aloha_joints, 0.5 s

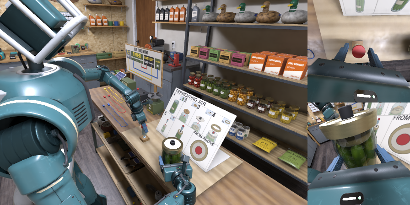R joints 18 23 -29 82 -72 60 -87, 464 -30 99, 13 98 -17, 99 -13 0, 91. L joints 67 61 -91 124 -128 73 71, 406 240 99, 29 2 -96, 4 -100 -1, 58. Torso joints 474. Camera 214 -573 663, 26 86 -44, 96 -29 1
[1.165, 1.069, -1.587, 2.159, -2.234, 1.281, 1.235, 0.53, 0.315, 0.400, -0.506, 1.433, -1.251, 1.039, -1.510, 0.83, 0.474]

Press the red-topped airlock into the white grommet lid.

[1.149, 1.060, -1.592, 2.137, -2.251, 1.262, 1.232, 0.16, 0.313, 0.401, -0.505, 1.435, -1.252, 1.034, -1.508, 0.74, 0.474]
